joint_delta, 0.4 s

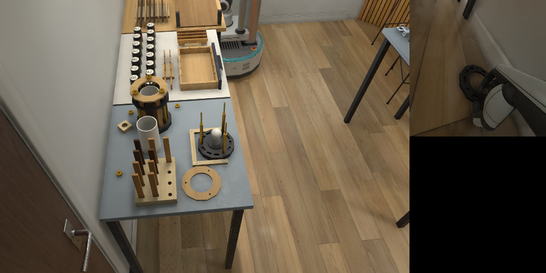R joints 22 89 58 53 48 -142, 696 -103 -2, 3 2 -100, 61 79 3, 13, tips 25 42 154, 26 90 156, 9 62 93, -14 58 84, -30 58 75. Torso joints 25. Base. Camera 519 2521 1950, -7 -63 -77, -99 11 0

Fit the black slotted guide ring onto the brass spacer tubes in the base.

R501479523501501496487t502521491i503478489m500502495r500503496l500502497 B500500500
